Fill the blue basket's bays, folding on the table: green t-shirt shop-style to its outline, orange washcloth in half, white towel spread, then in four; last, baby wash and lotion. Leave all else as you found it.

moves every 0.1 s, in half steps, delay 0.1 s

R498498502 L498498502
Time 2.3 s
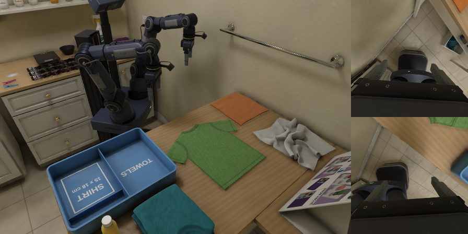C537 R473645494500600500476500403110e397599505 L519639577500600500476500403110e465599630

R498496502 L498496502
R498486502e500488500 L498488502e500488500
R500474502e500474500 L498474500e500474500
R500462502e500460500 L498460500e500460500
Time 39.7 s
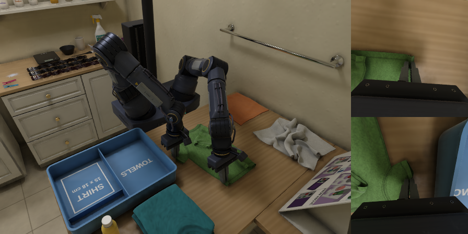C537 R498680422500600500419500441002e443569440 L545680388515597480419500441004e541604476

R506504508e502506492
R504504506500500500500 L504504506
hold
R500504504
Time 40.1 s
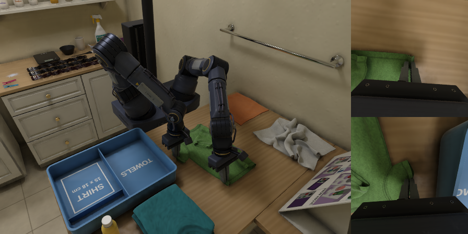C537 R499680423500600500419500441002e444569440 L546680389514597480419500441004e542604477

hold
hold
R511488511496500502500 L506498506496500506500
R523472521492500504500 L508490508495500510500
R531462524490500507500 L511486509493502510500
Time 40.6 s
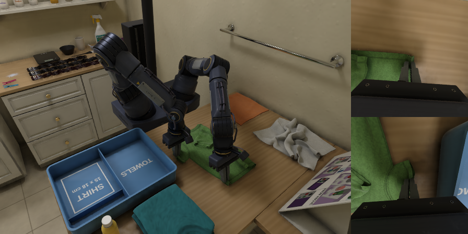C537 R500679424499600498419498441002e444569441 L547680389512597479419497441004e543603477

R529462522490500507500 L506486508491502511500
R527464523490500507500 L504488508491502513500
R527464523490500507500 L506488508491502513500
R527466523490500507500 L506488508491502511500
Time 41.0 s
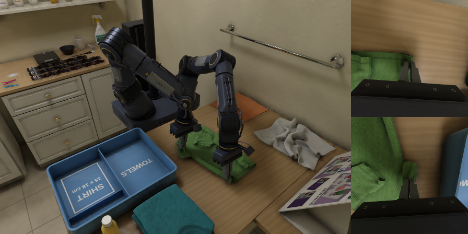C537 R506672428494599491420490441002e448566445 L548677391504596473419487443004e549599481

R527466523490500507500 L506488508493500510500
R527466523488500507500 L504490506493502512500
R527466523488500507500 L508490506491502511500
R527466523490500507500 L506490508491502511500
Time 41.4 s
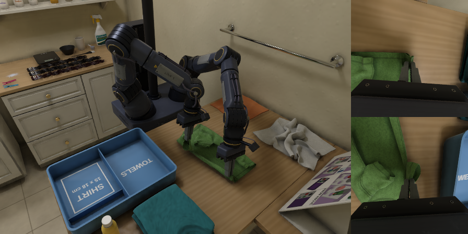C537 R512665432490598484420482442002e452564449 L550675391496594467420477445004e555597485

R527470523490500507500 L506488508491502511500
R527490523490500507500 L506494506493502512500
R525514521490500507500 L506500506493502512500
R525524519490500507500 L506504506491502513500
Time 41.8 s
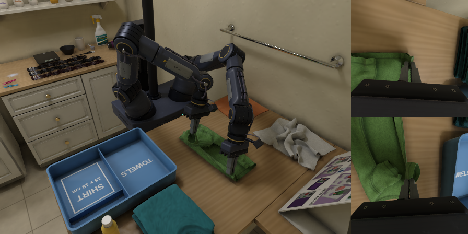C537 R518661437485596477421475444002e458564452 L551674392488592462421468447004e560595489

R525524521490500507500 L504504508491502511500e535512518
R523524521490500507500 L504504508491500511500
R525526521490500507500 L506504508493502510500
R525526521490500507500 L506504506493502510500
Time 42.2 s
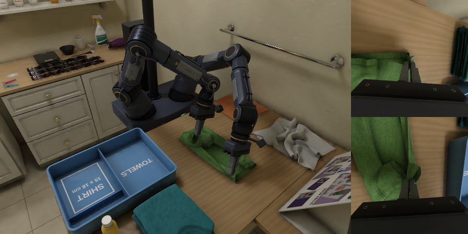C537 R523666440480594471423467446002e469567453 L552675394481588456424458450004e567597493

R525526521490500507500 L504504506491502513500
R525524521488500505500 L504504506491502513500
R523524521488500505500 L506504508491502511500
R525524521490500507500e551528511 L504504508491502511500
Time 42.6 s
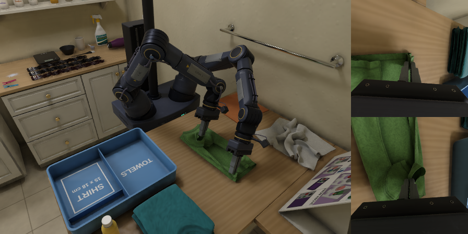C537 R529672445476590464424460449002e479571456 L554676394473583452427449454004e573600496

R523524519492500506500 L504502506493500510500
R515516513 L502502504496500506500
R502504506496498500500 L500500502498500502500
hold
